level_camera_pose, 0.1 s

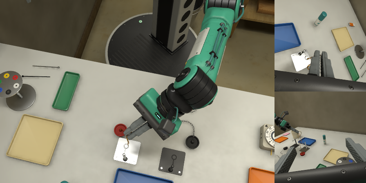R -364 563 520, 36 7 -93, -93 -5 -36, 110. L -30 674 194, -69 67 -29, -64 -37 68, 4. Camera 1652, -2 91 42, 100 2 0
R409641380536507407407495464110 L493669299431567471436463568004

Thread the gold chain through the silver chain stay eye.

L492669298431567471436463567006
